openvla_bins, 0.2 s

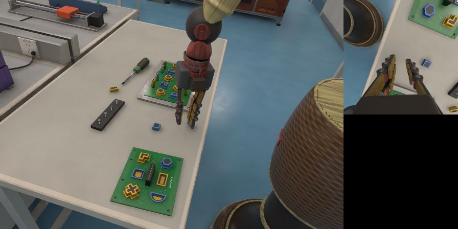R 41 9 719, -11 76 65, -97 5 -23, 26. Camera 531, 11 -75 -65

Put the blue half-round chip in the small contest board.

142 124 146 132 100 104 49
